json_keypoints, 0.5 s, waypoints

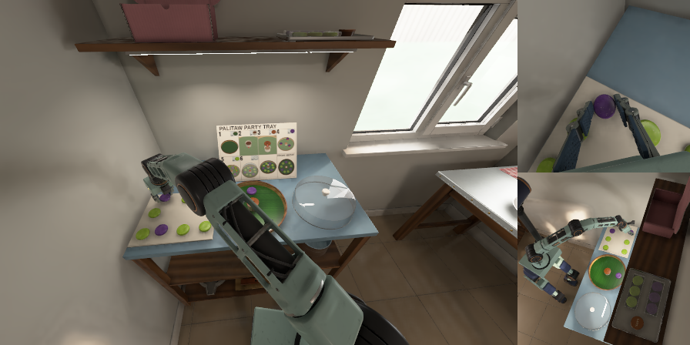R 493 651 49, 26 38 -89, 82 -58 -1, 48. Camera 4 145 672, 74 8 -66, 11 -99 0
{"arm": {"points": [461.8, 605.8, 155.8, 465.3, 671.0, 49.7, 520.5, 632.0, 49.0]}}

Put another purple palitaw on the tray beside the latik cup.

{"arm": {"points": [442.7, 515.3, 189.4, 452.7, 579.3, 83.0, 503.2, 535.7, 82.5]}}
